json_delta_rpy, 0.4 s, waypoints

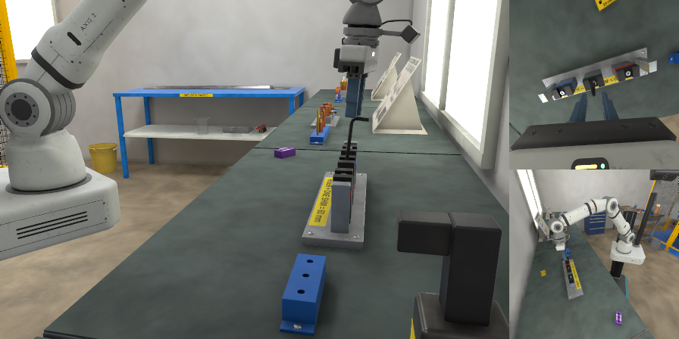R 508 -435 200, -3 7 -100, -93 -38 0, 26. Base. Camera -192 -951 323, 63 73 -27, 75 -66 -2

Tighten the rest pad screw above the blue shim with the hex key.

{"arm": {"position": {"x": 1.4, "y": 0.8, "z": -26.0}, "rotation": {"roll": 0.7, "pitch": 0.2, "yaw": 2.6}, "grip": 0.01}, "base": {"forward": -0.2, "left": 0.0, "turn_left": 0.0}}
